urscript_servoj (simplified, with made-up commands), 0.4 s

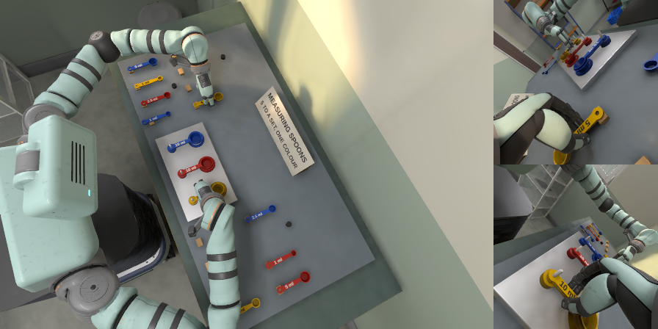R joints 93 73 -53 122 -92 72 137, 484 -92 49, 3 2 -100, -2 100 2, 14, tips 12 26 105, 18 52 105, 4 52 105. L joints 86 69 -45 84 -94 96 94, 618 222 28, 0 -1 -100, 0 100 -1, 12, tips 13 -26 104, 18 -51 106, 3 -51 105. Torso joints 51. Base. Camera 478 -265 898, 19 24 -95, 90 -42 8
right: servoj([1.6317, 1.2762, -0.9289, 2.1378, -1.6103, 1.2549, 2.3993])
right: rq_move(212)
right: set_thumb([0.012, 0.026, 0.105])
right: set_index([0.018, 0.052, 0.105])
right: set_middle([0.004, 0.052, 0.105])
left: servoj([1.5086, 1.2085, -0.7918, 1.4636, -1.6426, 1.6819, 1.6344])
left: rq_move(216)
left: set_thumb([0.013, -0.026, 0.104])
left: set_index([0.018, -0.051, 0.106])
left: set_middle([0.003, -0.051, 0.105])
set_torso([0.051])
set_base([0.000, 0.000, 0.0000])

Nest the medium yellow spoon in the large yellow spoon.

right: rq_move(176)
right: set_thumb([0.012, 0.020, 0.105])
right: set_index([0.018, 0.058, 0.105])
right: set_middle([0.004, 0.058, 0.105])
left: rq_move(255)
left: set_thumb([0.014, -0.037, 0.101])
left: set_index([0.018, -0.044, 0.103])
left: set_middle([0.004, -0.048, 0.104])
set_base([0.000, 0.000, 0.0003])
